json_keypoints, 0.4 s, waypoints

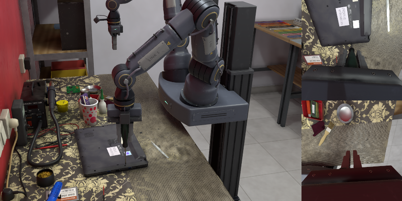R 341 -377 233, 0 0 -100, 0 -100 0, 8. L 420 397 131, 0 0 -100, -99 13 0, 26. Base. Camera 588 1452 747, -22 -89 -41, -97 23 1
{"right": {"points": [341.3, -377.4, 353.0, 341.2, -363.3, 233.1, 341.4, -390.9, 233.0]}, "left": {"points": [420.6, 397.2, 250.8, 397.5, 400.2, 130.8, 443.4, 394.1, 130.7]}, "base": [0.0, 0.0, 0.000]}

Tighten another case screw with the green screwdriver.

{"right": {"points": [341.4, -377.3, 352.9, 341.2, -362.5, 232.9, 341.4, -391.3, 232.8]}, "left": {"points": [422.0, 397.0, 250.7, 414.6, 390.0, 130.8, 429.0, 403.9, 130.7]}, "base": [-0.1, 0.0, 0.000]}
